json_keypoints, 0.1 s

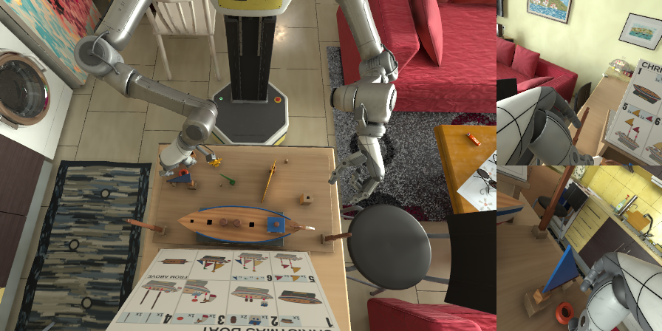R 658 -228 928, 1 -3 -100, 45 -89 3, 28, tips 15 20 122, 17 81 123, 7 47 81, -11 43 72. L 764 250 1124, 49 -59 -64, -76 -65 0, 28, tips 14 -20 134, 17 -82 135, 7 -47 80, -11 -44 72. Base. Camera 931 9 1767, -33 0 -94, -2 100 0
{"right": {"points": [656.6, -224.6, 1048.0, 646.9, -206.9, 927.3, 668.8, -249.6, 928.8], "thumb": [14.7, 20.0, 122.2], "index": [16.8, 81.3, 123.3], "middle": [6.6, 47.2, 80.5], "ring": [-10.6, 43.4, 71.7]}, "left": {"points": [704.9, 320.4, 1200.8, 745.8, 234.4, 1123.8, 782.5, 265.5, 1123.7], "thumb": [13.6, -20.1, 134.2], "index": [16.6, -81.8, 134.9], "middle": [6.9, -46.9, 80.1], "ring": [-10.7, -43.6, 71.6]}, "base": [0.0, 0.0, 0.000]}

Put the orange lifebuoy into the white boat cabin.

{"right": {"points": [656.7, -224.1, 1046.0, 647.0, -206.3, 925.2, 668.9, -249.1, 926.8], "thumb": [14.5, 19.9, 122.2], "index": [16.7, 80.8, 123.3], "middle": [6.9, 47.5, 79.9], "ring": [-10.6, 43.7, 71.6]}, "left": {"points": [704.9, 320.5, 1200.6, 745.7, 234.5, 1123.7, 782.5, 265.7, 1123.5], "thumb": [13.2, -19.8, 134.1], "index": [15.8, -81.0, 134.5], "middle": [6.6, -47.0, 79.9], "ring": [-10.7, -43.6, 71.7]}}
